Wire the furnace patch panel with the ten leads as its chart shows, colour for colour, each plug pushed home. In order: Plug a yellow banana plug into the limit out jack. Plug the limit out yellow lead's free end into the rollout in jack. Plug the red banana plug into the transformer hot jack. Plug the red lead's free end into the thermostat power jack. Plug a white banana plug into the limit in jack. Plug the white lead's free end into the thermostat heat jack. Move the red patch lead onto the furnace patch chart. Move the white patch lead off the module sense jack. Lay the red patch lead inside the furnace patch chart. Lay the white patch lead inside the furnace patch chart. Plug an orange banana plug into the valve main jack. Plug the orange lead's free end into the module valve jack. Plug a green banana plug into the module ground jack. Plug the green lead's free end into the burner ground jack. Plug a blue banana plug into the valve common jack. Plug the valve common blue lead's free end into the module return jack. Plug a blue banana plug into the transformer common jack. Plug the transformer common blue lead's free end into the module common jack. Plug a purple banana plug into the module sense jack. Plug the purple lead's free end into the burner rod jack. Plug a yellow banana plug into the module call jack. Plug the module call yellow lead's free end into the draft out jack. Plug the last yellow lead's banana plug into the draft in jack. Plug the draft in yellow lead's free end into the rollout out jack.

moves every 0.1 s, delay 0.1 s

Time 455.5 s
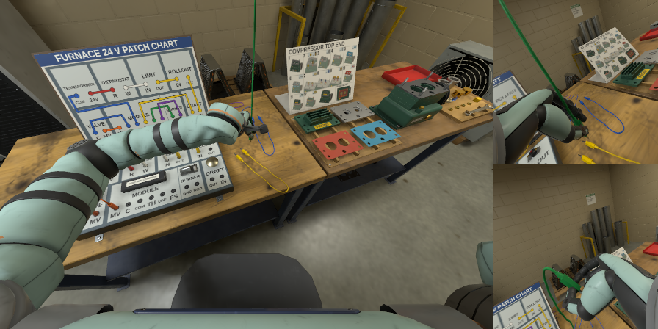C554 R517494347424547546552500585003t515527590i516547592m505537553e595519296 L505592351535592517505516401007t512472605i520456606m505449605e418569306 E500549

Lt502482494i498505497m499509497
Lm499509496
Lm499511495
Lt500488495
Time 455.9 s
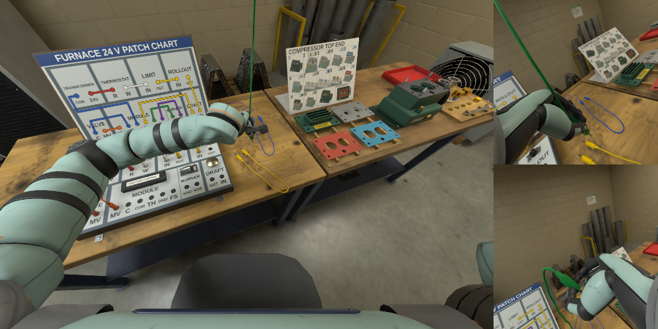C554 R517494347424547546552500585003t515527590i516547592m505537553e595519296 L505592351535592517505516401000t514467604i519459604m505449606e418569306 E500549

hold
hold
hold
hold
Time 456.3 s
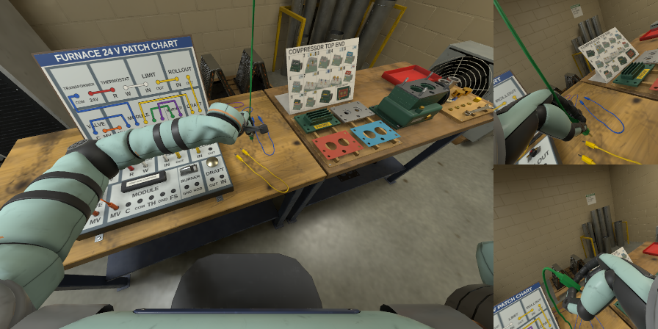C554 R517494347424547546552500585003t515527590i516547592m505537553e595519296 L505592351535592517505516401000t514467604i519459604m504450606e418569306 E500549

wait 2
B498500503
B491498513
Lt499488496 B481496529
B470494545
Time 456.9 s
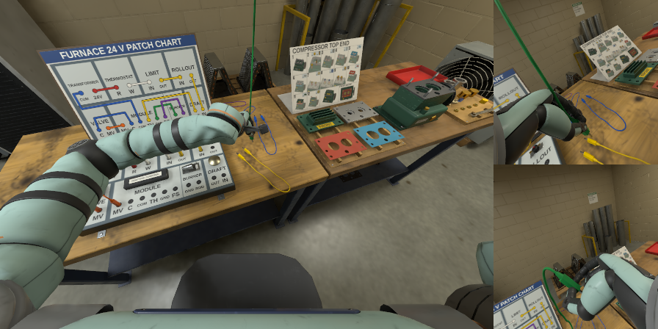C554 R517494347424547546552500585003t515527590i516547592m505537553e596519294 L505592350535592516505516401000t514467604i519459604m504450606e419569306 E500549

B462493556
R499496491 B459492562
B458491564
Lt498487495m500512494 B461492559
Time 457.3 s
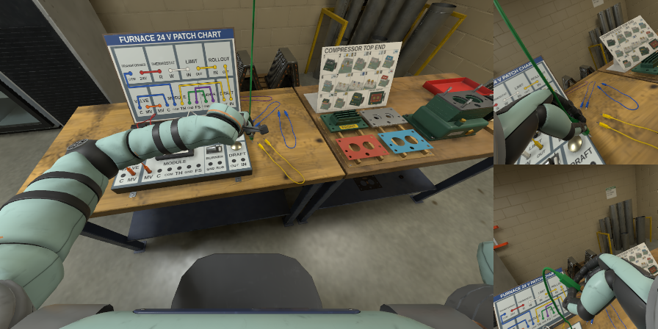C553 R517493346425547546552499585003t515527590i516547592m505537553e597518296 L505591350535592517505517402000t513467604i519459604m504450606e420569311 E500549

B467493549
B477495535
B488498519
hold
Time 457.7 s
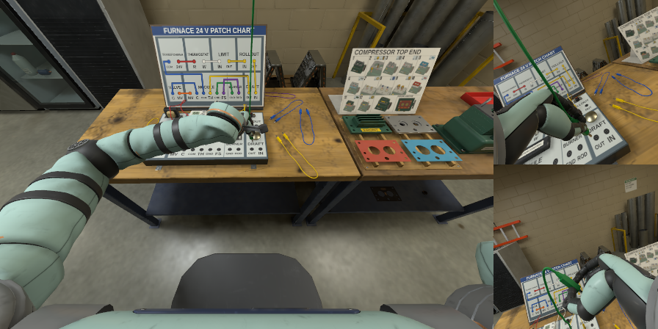C553 R517494348424547546552499585003t515527590i516547592m505537553e595519298 L505592352535592517505517402000t513467604i519459604m505450606e418569309 E500549

hold
hold
hold
hold
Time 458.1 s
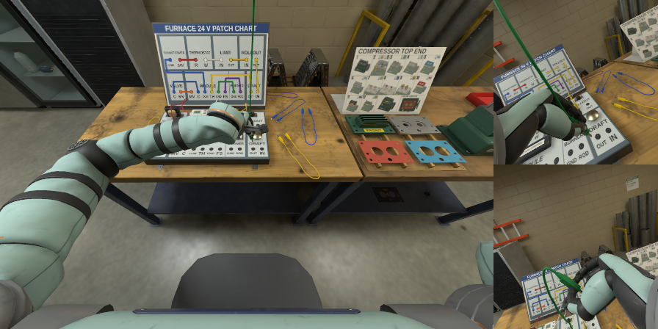C554 R517494347425547546552500585003t515527590i516547592m505537553e595519295 L505592351535592517505516401000t513467604i519459604m505450606e418569305 E500549

hold
hold
hold
Lt497488495
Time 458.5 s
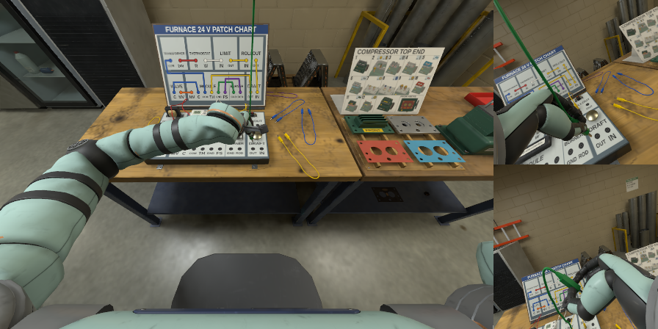C554 R517494347424547546552500585003t515527590i516547592m505537553e595519296 L505592351535592517505516401000t513467604i519459604m505450606e418569306 E500549

hold
hold
hold
hold
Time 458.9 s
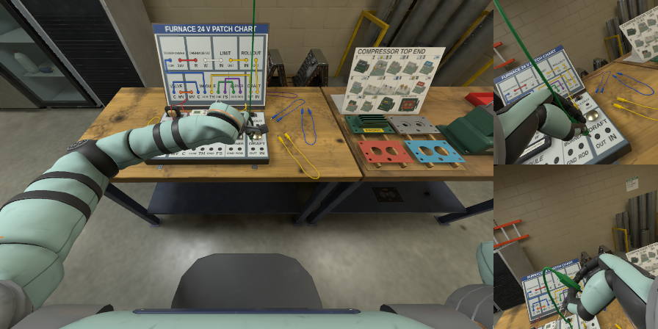C554 R517494347424547546552500585003t515527590i516547592m505537553e595519296 L505592351535592517505516401000t512468604i519460604m505450606e418569305 E500549

hold
hold
hold
hold
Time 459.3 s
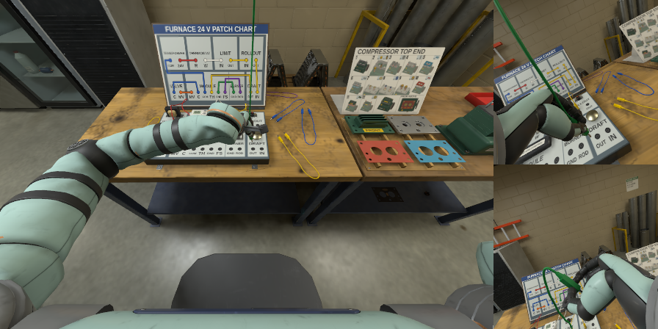C554 R517494347424547546552500585003t515527590i516547592m505537553e595519296 L505592351535592517505516401000t512468604i519460604m505450606e418569306 E500549

hold
hold
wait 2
R500504498 L496499500500500501500
R500511498 L490499501
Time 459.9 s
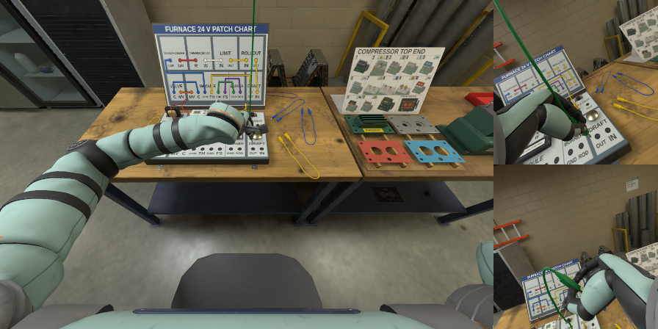C554 R517494347424547546552500585003t515527590i516547592m505537553e595519296 L505592351535592517505516401000t512468604i519460604m505450606e418569306 E500549

R501521498 L482500503501500503500
R501531498 L475500506501501505500
R501540498 L469501508501501506500
R502546498 L465501508502500507500
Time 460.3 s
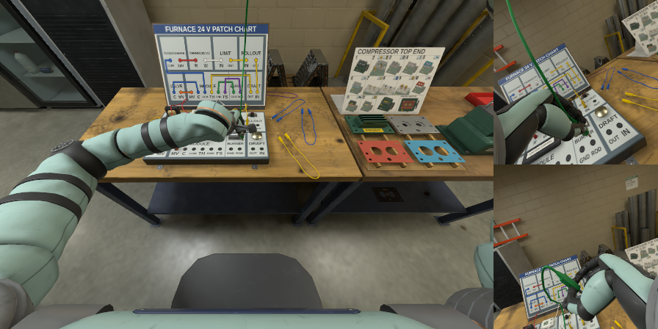C554 R517506347424546546552499585003t515527590i516547592m505537553e598525296 L496593353530594518503517402000t512468604i519460604m505450606e413568304 E500549

R502547498 L464501508502500507500
R502547498 L464501509501501507500
R502547498e508535497 L465502509501501506500
R502548498 L465504508501500506500
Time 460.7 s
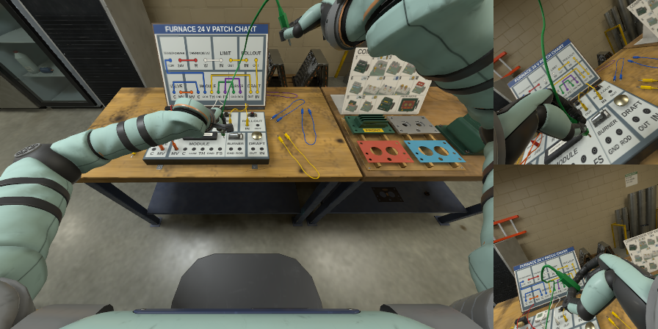C554 R518528346424546546552499585003t515527590i516547592m505537553e604538294 L479594358520596520500520402000t512468604i519460603m505450606e402565300 E500549

R503548498 L467508507501500505500t502485494m500510496
R503547498 L472512507501500504500e485497490
R502547498499500500500e503542491 L478516505501500503500e489502491
R502548498e497556488 L483519503e493508491
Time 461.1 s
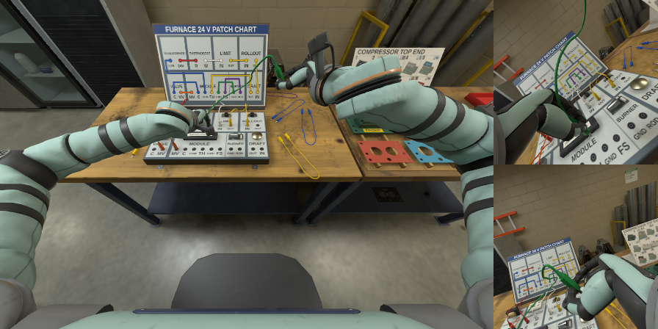C554 R520550346424547546552500586003t515527590i516547592m505537553e608553291 L466599362514597521498522402000t513467604i519459604m505449606e394563294 E500549

R503548498e492565483 L489521502
R503546498e493557478 L495522501
R502542498 L499520499
R502536498 L500516499
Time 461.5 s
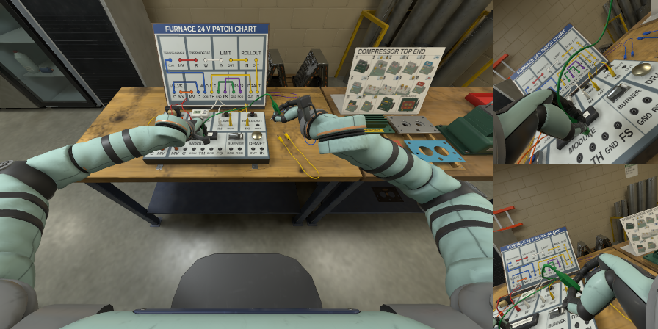C554 R521571346424547545552500586003t515527590i516547592m505537553e606579284 L462609363513597521498522402000t513467604i519459604m505449606e392568291 E500549

R502525498 L500512499
R501514498 L500506499
R500506499
hold
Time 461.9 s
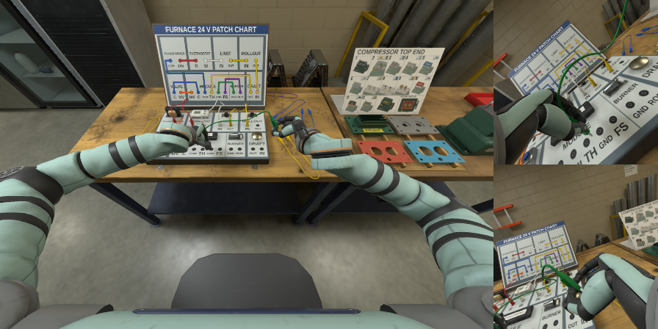C554 R521582345424547546552500586003t515527590i516547592m505537553e606586277 L461614363513597521498522402000t513467604i519459604m505449606e392571290 E500549

L500499499
hold
hold
hold
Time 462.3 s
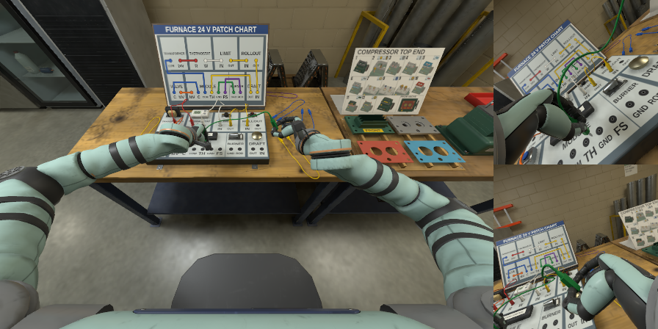C554 R521582345424547546552500586003t515527590i516547592m505537553e606587277 L461614363513597521498522402000t513467604i519459604m505449606e392571290 E500549

L510500500501500502500
L517503501501500504500
L511505504
L501506505
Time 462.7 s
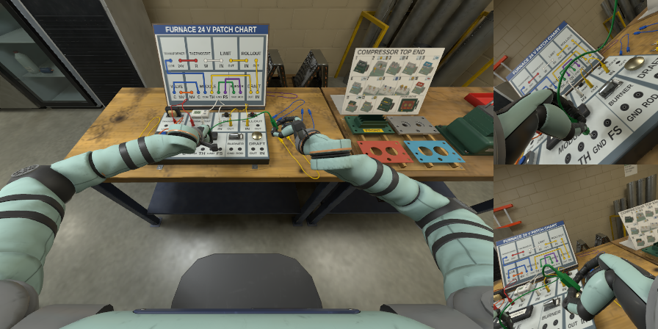C554 R521582346424547546552500585003t515527590i516547592m505537553e606587277 L466616364510597522497523403000t513467604i519459604m505449606e396573292 E500549

L497506505
L497505504
L498504502
L499503501
